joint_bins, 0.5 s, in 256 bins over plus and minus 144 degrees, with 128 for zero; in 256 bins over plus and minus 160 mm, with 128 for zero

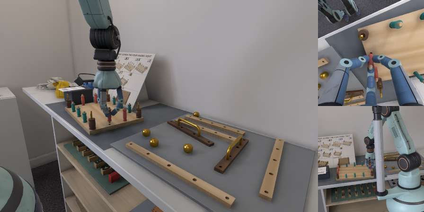R joints -28 22 121 -7 31 -6, 349 192 66, 0 0 -100, 78 63 0, 9, tips 0 -13 146, 11 6 146, -11 6 146. Torso joints 280. Base. Camera 33 -362 284, 69 66 -30, 70 -71 3

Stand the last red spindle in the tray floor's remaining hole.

128 130 128 128 126 128 0 128 128 128 128 128 128 128 128 128 128 128 128 128
